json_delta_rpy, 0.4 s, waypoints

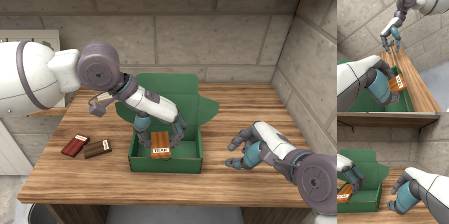R 611 -232 943, 17 53 -83, 99 -8 15, 11, tips 21 36 153, 23 80 155, 9 54 93. L 608 -41 940, 0 0 -100, -35 94 1, 45, tips 22 -27 153, 30 -92 154, 6 -93 155. Base. Camera 236 -166 1379, 73 20 -65, 25 -97 -1

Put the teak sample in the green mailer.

{"right": {"position": {"x": 0.3, "y": 0.6, "z": 0.4}, "rotation": {"roll": 0.1, "pitch": -0.1, "yaw": 0.0}, "thumb": {"thumb_x": 0.2, "thumb_y": -0.2, "thumb_z": 0.0}, "index": {"index_x": -0.1, "index_y": 0.3, "index_z": 0.0}, "middle": {"middle_x": 0.0, "middle_y": 0.5, "middle_z": -0.5}}, "left": {"position": {"x": 40.0, "y": -6.9, "z": -70.1}, "rotation": {"roll": -0.2, "pitch": -0.5, "yaw": -1.5}, "grip": 0.25, "thumb": {"thumb_x": 1.0, "thumb_y": -16.2, "thumb_z": -3.1}, "index": {"index_x": -0.2, "index_y": 11.2, "index_z": -1.9}, "middle": {"middle_x": 0.1, "middle_y": 6.1, "middle_z": -1.3}}, "base": {"forward": -0.1, "left": 0.1, "turn_left": 0.0}}
